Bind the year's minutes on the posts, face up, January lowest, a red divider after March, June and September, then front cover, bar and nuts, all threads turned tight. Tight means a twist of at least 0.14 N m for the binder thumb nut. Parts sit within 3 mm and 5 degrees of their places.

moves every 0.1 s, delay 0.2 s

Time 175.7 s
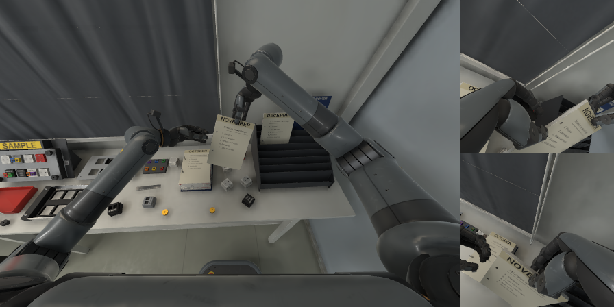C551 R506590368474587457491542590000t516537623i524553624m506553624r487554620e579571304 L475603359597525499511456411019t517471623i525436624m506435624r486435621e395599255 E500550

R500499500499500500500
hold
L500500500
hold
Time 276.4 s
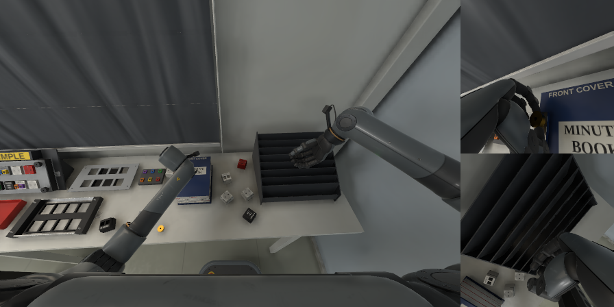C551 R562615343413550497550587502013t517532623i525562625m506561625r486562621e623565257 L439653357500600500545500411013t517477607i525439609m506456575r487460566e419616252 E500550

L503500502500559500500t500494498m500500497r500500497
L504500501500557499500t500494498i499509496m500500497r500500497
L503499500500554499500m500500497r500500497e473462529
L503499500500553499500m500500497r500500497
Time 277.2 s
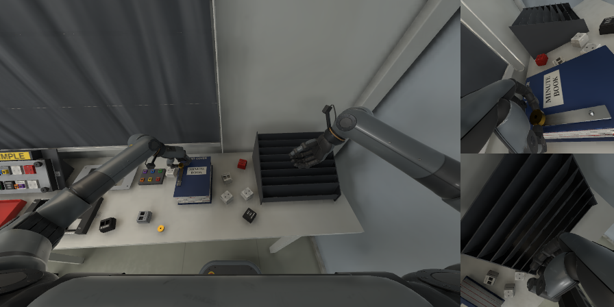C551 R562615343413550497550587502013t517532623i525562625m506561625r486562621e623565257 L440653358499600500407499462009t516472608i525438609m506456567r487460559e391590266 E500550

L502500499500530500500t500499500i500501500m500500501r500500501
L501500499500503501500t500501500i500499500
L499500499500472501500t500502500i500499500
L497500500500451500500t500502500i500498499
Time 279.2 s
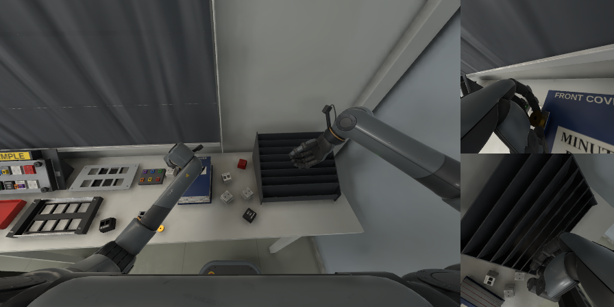C551 R562615343413550497550587502013t517532623i525562625m506561625r486562621e623565257 L439653356500600500577500436012t517475608i525438609m506456575r487460566e425617256 E500550

L499499500500501500500t501493498i500506498m500500497r500500497
L499499501500517500500m500500497r500500497
L499500502500540500500m500500497r500500497
L499499503501555500500m500500497r500500497e450482482
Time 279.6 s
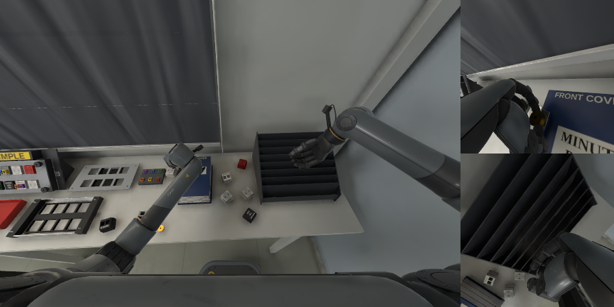C551 R562615343413550497550587502013t517532623i525562625m506561625r486562621e623565257 L439653356500600500574500433009t517473608i525439609m506456571r487460563e424617256 E500550

L500499503501559499500t501493497i500506497m500500497r500500497
L501500503500559499500i500507497m500500497
L502500502500558499500m500500497r500499498
L502499502501557499500m500500497
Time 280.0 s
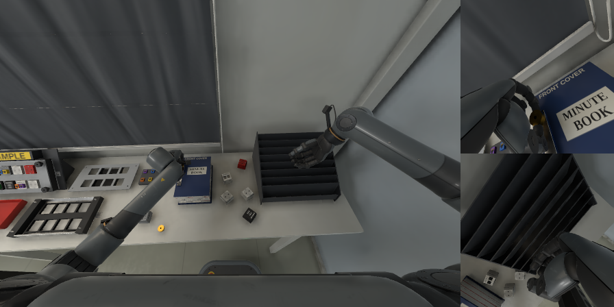C551 R562615343413550497550587502013t517532623i525562625m506561625r486562621e624565258 L439653357500600499504499400009t517472608i525438609m506456567r487460559e407610251 E500550

L502499501500554499500m500499498r500499499
L501500501500551499500
L502500501500550499500r500499499
L502499500500552499500e514491539
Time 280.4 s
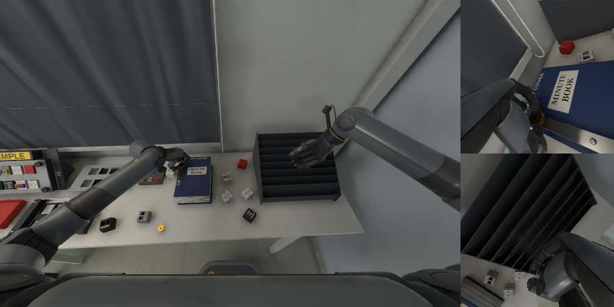C551 R562615343413550497550587502013t517532623i525562625m506561625r486562621e624565258 L440654358499600499430499428009t517472607i525438609m506455564r487459557e390593259 E500550

L503500500500555499500
L504500500500553499500t501496499i500505498r500499500
L503499499499535500500t500499500i500502500r500500501
L502499499499511500500t500501500i500499500r500501500
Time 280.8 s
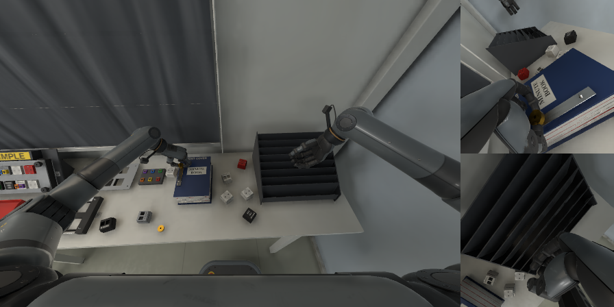C551 R562615343413550497550587502013t517532623i525562625m506561625r486562621e623565258 L440653358500600500400500498009t517472607i525438609m506455564r487458557e395587275 E500550

L500500500499479500500i500499500r500501500
L498500500500454500500t500502499i500498499
L496500499500446500500t500502500i500497500
L497500499500446499500t500504500i500496500e483512456
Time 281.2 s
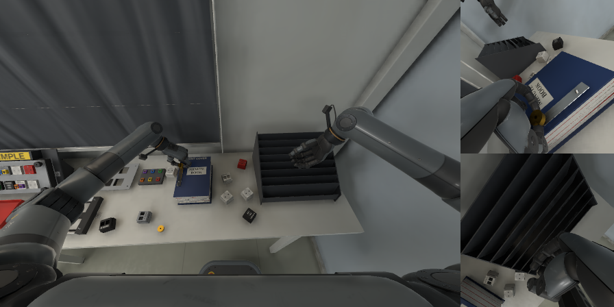C551 R562615343413550497550587502013t517532623i525562625m506561625r486562621e623565257 L440653358499600499400499495011t517473608i525436609m506455564r487459557e397586279 E500550

L498499500500447499500e495521458
L499499499501448500500t500501500i500497500m500500502r500500502
L499499499501448500500t500499500i500499500m500501505r500501505
L499500499501445500500m500502507r500501505e532541473
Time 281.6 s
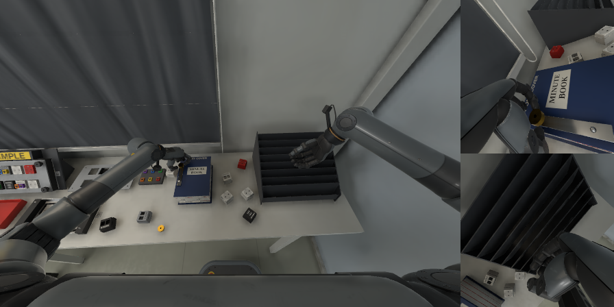C551 R562615343413550497550587502013t517532623i525562625m506561625r486562621e624565258 L439653358500600498433499426017t517477608i526432609m506455564r487459557e391592261 E500550

L498500499501443500500m500501507r500501506
L499500498500441501500m500500506r500500505
L499499498500441501500t500495500i499505500m500499504r500500504
L500500498500441501500
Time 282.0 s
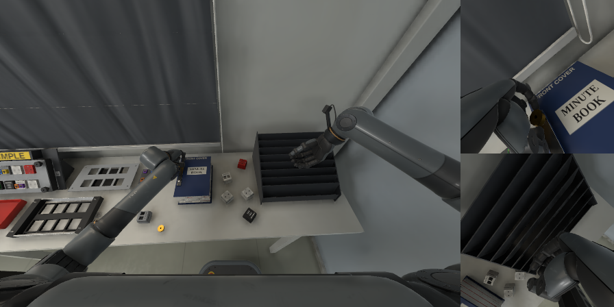C551 R562615343413550497550587502013t517532623i525562625m506561625r486562621e624565258 L439653357501600499508499400016t517476608i526431609m506457572r487460564e402607250 E500550

L501500498500453501500t501500500i500505500e542511518
L502499499500473501500i499505500
L500500501500502501500i499505500
L499500502500533501500t500499499i500501499
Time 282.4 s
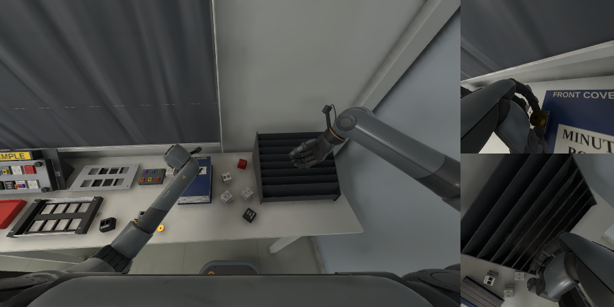C551 R562615343413550497550587502013t517532623i525562625m506561625r486562621e623565258 L439653356501600501573499432012t517475608i525437609m506456575r487460567e423617254 E500550

L499500501500552501500t500495499i500502498m500500499r500500499e452485483
L500500501500558500500t501492498i500505497m500500497r500500497
L500500502500559500500t500492497i499507496
L501499502501559499500t500492497i499508496m500500497r500500497
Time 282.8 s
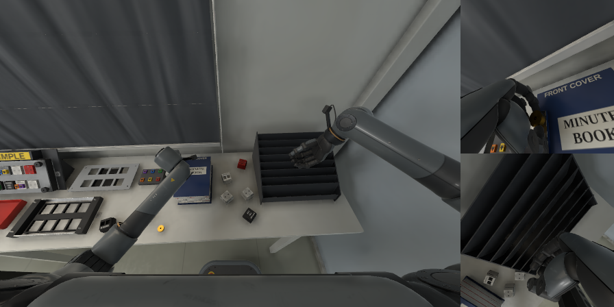C551 R562615343413550497550587502013t517532623i525562625m506561625r486562621e623565258 L439653357500600500530500405011t518474608i525438609m506456574r487460566e414614251 E500550

L502499502501556499500t500493498m500500497r500500497
L501499502500554499500m500500497r500500497
L501499501500552499500m500500497r500500497
L501499501500551499500e499478535
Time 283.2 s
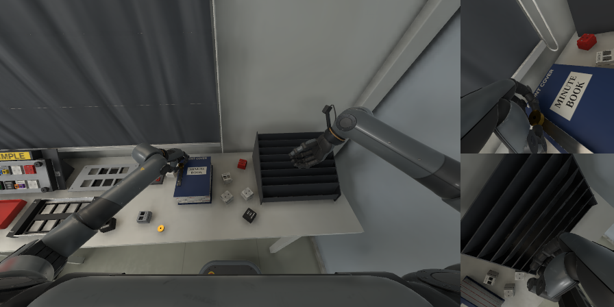C551 R562615343413550497550587502013t517532623i525562625m506561625r486562621e624565258 L440654358499600500448499414009t516472607i525438608m506456570r487460562e394599254 E500550

L502499501500552499500m500500497r500499497
L503500500500554499500
L503500500500555499500t501495498i499507497m500500498
L503499500499539499500t501498499i500503499m500500501r500500501
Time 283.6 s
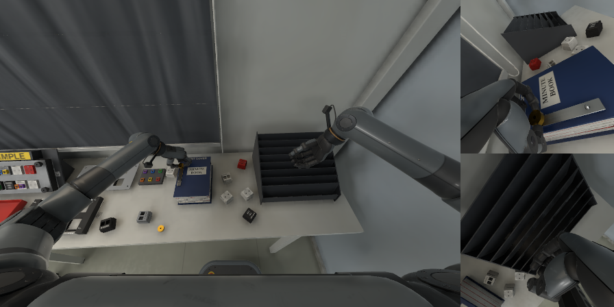C551 R562615343413550497550587502013t517532623i525562625m506561625r486562621e623565258 L440654358499600500404499474009t516472608i525438609m506456566r487459558e392588269 E500550

L502499500499517500500t500501500i500499500m500500502r500501502
L500499500500485500500t500501500i500499500
L498500500500458500500t499502500i500499500
L497500500499446500500t499503500i500498500
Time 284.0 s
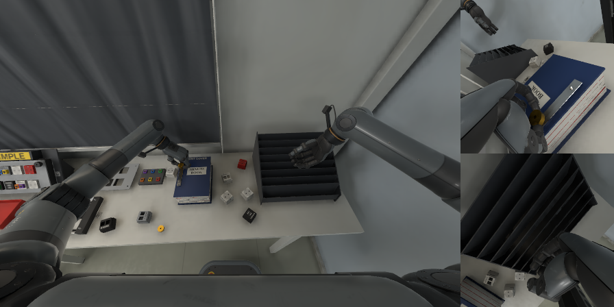C551 R562615343413550497550587502013t517532623i525562625m506561625r486562621e623565257 L441653358500600500401500515010t517473608i525437609m506456567r487459559e400586282 E500550

L498499500500445500500t500505501i500496500e482512456
L498499500500447500500t500503500i500497499e494521458
L498499500500449499500t500500499i500497499m500500501
L498500499501448500500t501498499i500498500m500500504r500500504e516532467
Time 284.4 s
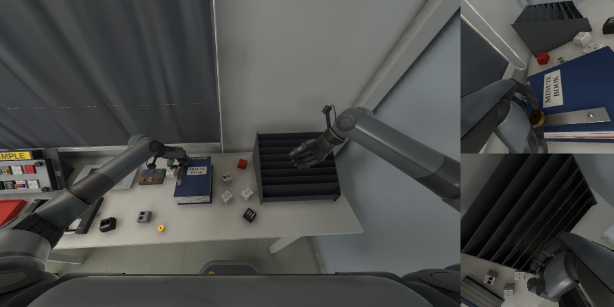C551 R562615343413550497550587502013t517532623i525562625m506561625r486562621e624565258 L440653358499600499418499442016t516477608i526434609m506456567r487460560e391590266 E500550

L498500498501446500500m500500505r500500505
L499500498501443500500m500500505r500500505
L499500499500442501500r500500503
L499500498500442501500t501496500i500504500m500500502r500500502
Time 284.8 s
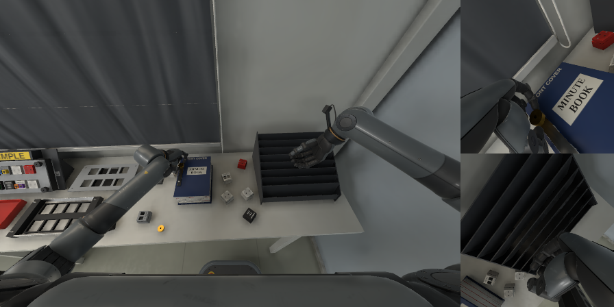C551 R562615343413550497550587502013t517532623i525562625m506561625r486562621e624565258 L439653357501600499483499401016t517476607i526431609m506456572r487460564e397603252 E500550

L499501498500441501500t500495500i499505500
L501500498500449501500t500501500r500500501
L502499499499469501500i500505500
L500500500499496501500i500505500e502499505
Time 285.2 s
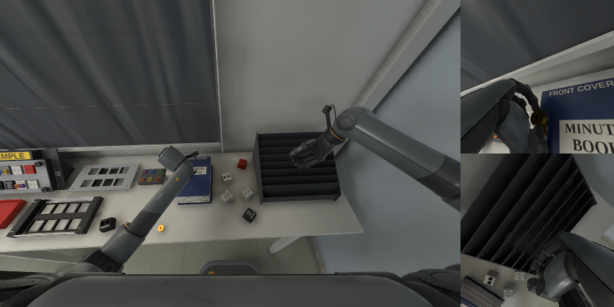C551 R562615343413550497550587502013t517532623i525562625m506561625r486562621e623565258 L439653356502600501563499422012t516474608i526435609m506456574r487460566e419616252 E500550

L499501502500527501500i500505500
L499501502500549501500t501498500i500501499
L500500501500557500500t501494499i500502498m500500498r500500498e448479486
L501499501500559500500t501491498i500505497m500500497r500500497
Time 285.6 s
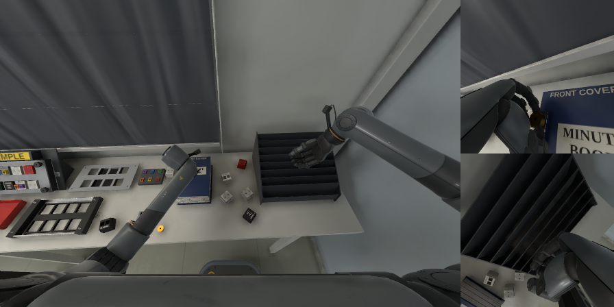C551 R562615343413550497550587502013t517532623i525562625m506561625r486562621e623565257 L439653357501600500554500416012t517476607i525440609m506456574r487460567e421616253 E500550

L502499502500559500500t500493498m500500497r500500497
L502500502501558499500t500493497i499509496m500500497r500500497
L502499501501555499500m500500497r500500497
L502499501500552499500t501494498m500500497r500500497e481465532
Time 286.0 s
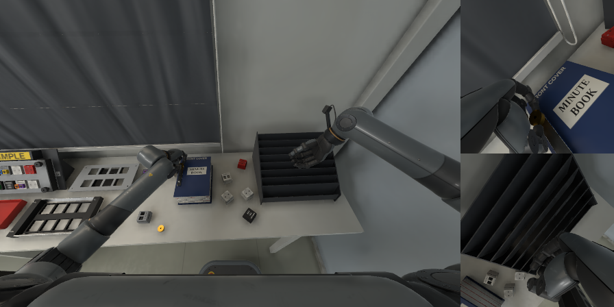C551 R562615343413550497550587502013t517532623i525562625m506561625r486562621e623565257 L439654357499600499470499404009t517473607i525438609m506456571r487460564e400605251 E500550

L502500501499552499500m500500497r500500497
L502499501500553499500
L503500500500555499500m500500497r500499497
L503500500500557499500t501495498i499507497r500499498
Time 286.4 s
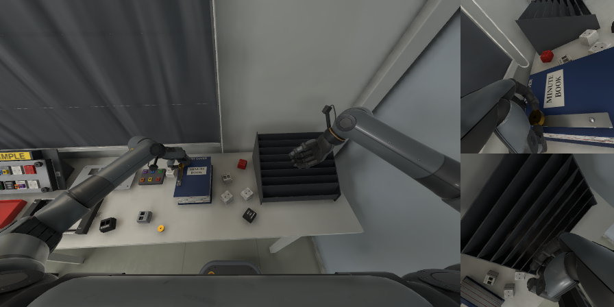C551 R562615343413550497550587502013t517532623i525562625m506561625r486562621e623565258 L440654358499600499412499453009t517472607i525438609m506456567r487460560e391590264 E500550

L503499499500541499500t501498499i500503499m500500499r500500501
L502499500499521500500t500501500i500499500m500500502
L502500500499508500500
Lt499502500i500499500
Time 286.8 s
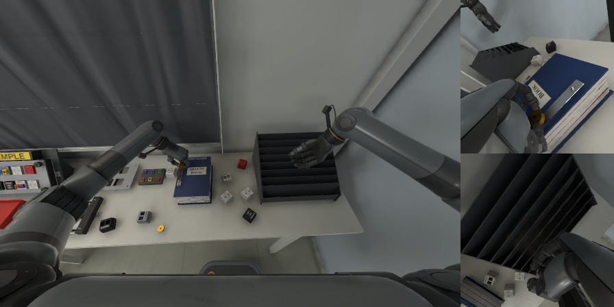C551 R562615343413550497550587502013t517532623i525562625m506561625r486562621e623565257 L441654358500600500401500517009t517472608i525438609m506456565r487459559e399587281 E500550

Lt499503500i500498500
L501500500t500504500i501496500
Lt500504500
Lt500501500i500497500m500500502r500500502
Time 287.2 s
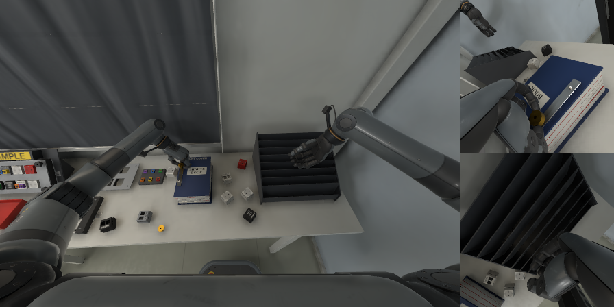C551 R562615343413550497550587502013t517532623i525562625m506561625r486562621e624565258 L441654358500600499402500521014t516475608i526435609m506456567r487459560e401586283 E500550

L499499500500491500500t500499500m500501504r500500504
L498500500501469501500t501498500m500500505r500500505
L496500500501451501500m500500505r500500504
L496499499500447500500r500500503
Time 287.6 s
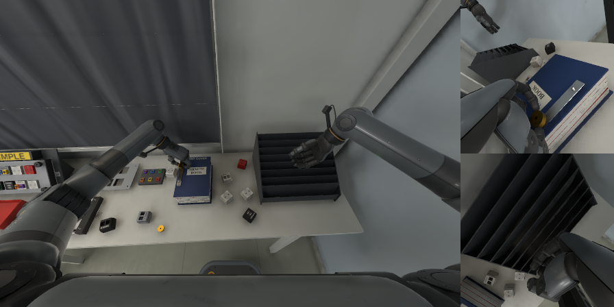C551 R562615343413550497550587502013t517532623i525562625m506561625r486562621e623565257 L441654358500600500400500510017t516477608i526432609m506456570r487460563e400587282 E500550

L497499499500448499500
L498500499501449499500m500500501e491513463
L499500499501451500500
L499499499501450500500e517533470
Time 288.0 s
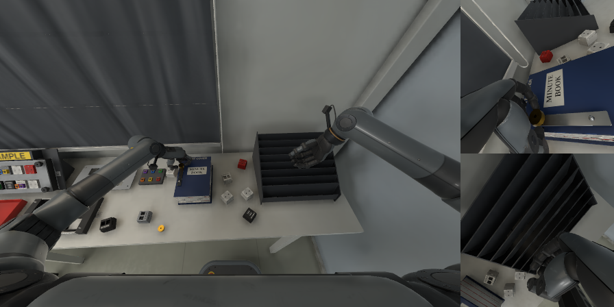C551 R562615343413550497550587502013t517532623i525562625m506561625r486562621e624565258 L440654358499600499422498438016t517476608i526432609m506456574r487460566e391589265 E500550

L499499499501446500500
L498500498501443500500
L498500498500442501500
L499501498500441501500t500495500i499505500
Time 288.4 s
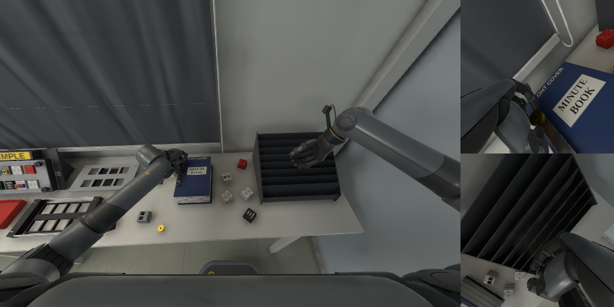C551 R562615343413550497550587502013t517532623i525562625m506561625r486562621e624565258 L439653357500600499487499401016t517476608i526432609m506456575r487460566e397602253 E500550

L500500498500441501500e553522516
L501500498500453501500t500501500i499505500
L501500499500473501500i500505500
L500500501500502501500i500505500
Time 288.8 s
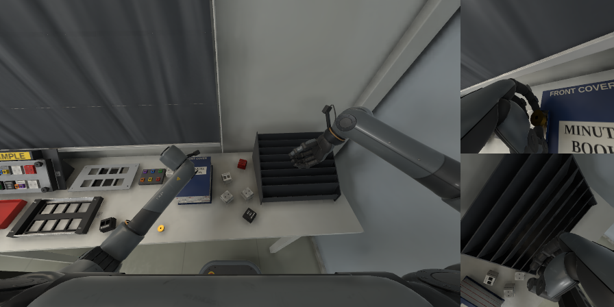C551 R562615343413550497550587502013t517532623i525562625m506561625r486562621e623565258 L439653356501600500565499424011t516474608i525436609m506456575r487460566e418615253 E500550

L499500502500533501500t501498499i500502499
L499500501500552501500t501495499i500502498m500500498r500500498e452484483
L500500501500558500500t501493498i500504497m500500497r500500497
L501500502500559500500t500494498i500506497m500500497r500500497
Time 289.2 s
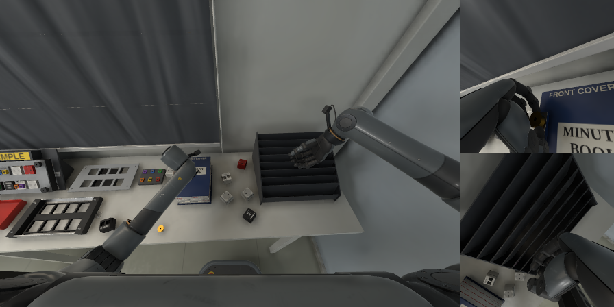C551 R562615343413550497550587502013t517532623i525562625m506561625r486562621e623565257 L439653357500600500550500414011t518475608i525439609m506456575r487460566e418615253 E500550

L501500502500559500500t500494498m500500497r500500497
L501500502500557499500i500507497m500500497r500500497
L501500501500553499500m500500497r500500497
L501500501500550499500m500500497r500500497
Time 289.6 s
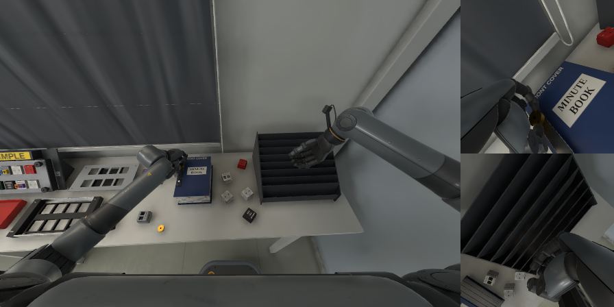C551 R562615343413550497550587502013t517532623i525562625m506561625r486562621e623565258 L439654357498600499467499406009t517473607i525438609m506456571r487460562e397603252 E500550

L501500501500550499500
L502500500500551499500m500500497r500499498
L502500500500554499500
L503500500499556499500t500496499i499506497m500500498r500499499
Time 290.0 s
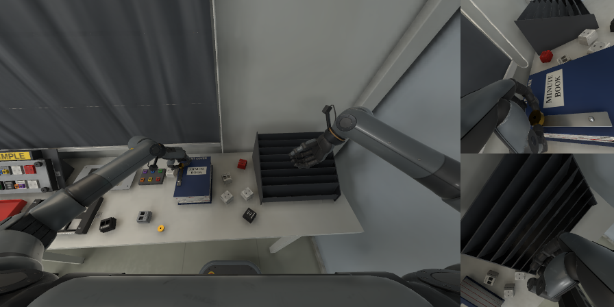C551 R562615343413550497550587502013t517532623i525562625m506561625r486562621e623565258 L440654358499600500412499453009t517472607i525438609m506456567r487459559e389588265 E500550

L503500500499541499500t500498499i500503499m500500501r500501500
L502500500499519500500t500501500i500499500r500501501
L500500500500488500500t500501500
L498500500500460500500t500502500i500499500
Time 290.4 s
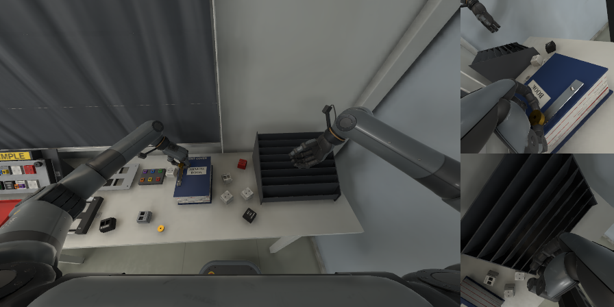C551 R562615343413550497550587502013t517532623i525562625m506561625r486562621e623565257 L441654358500600500401500517009t517472608i525438609m506456566r487459558e398585281 E500550

L497500500499447500500t500503500i500498500
L498499499500446500500t500505501i500496500e483513456
L498499500501448500500t500503500e493521458
L498500500501448499500t500500499i500497499m500500501
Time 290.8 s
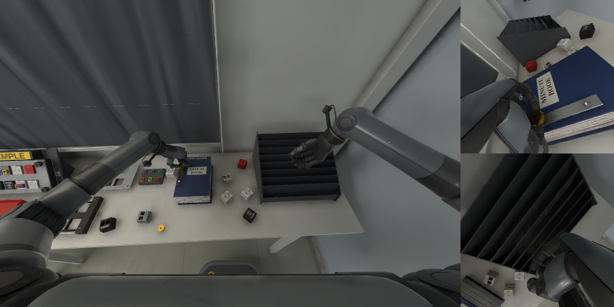C551 R562615343413550497550587502013t517532623i525562625m506561625r486562621e624565258 L440654358499600499408499461014t517476608i526435610m506456567r487459559e392586271 E500550

L498499500501448499500t500498499m500500504r500500504e514531468
L499500499500447500500i500499500m500500506r500500506
L498500498500444501500m500500506r500500506
L498500498500442501500
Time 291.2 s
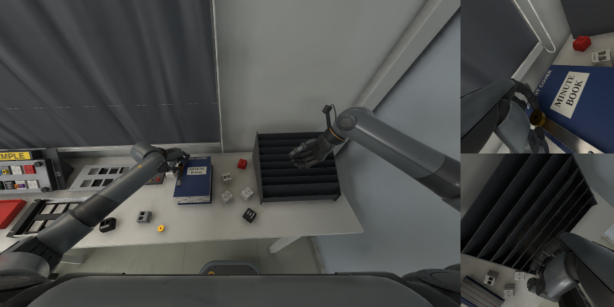C551 R562615343413550497550587502013t517532623i525562625m506561625r486562621e624565257 L439653358500600499461499408016t517476607i526432609m506456569r487460561e392597255 E500550

L499501498500442501500t500496500i500504500m500500502r500500502
L500501498500441501500t500495500i499505500
L501500498500447501500t500500501i499505500m500500501r500500501
L502500499500467501500t501501500i499505500
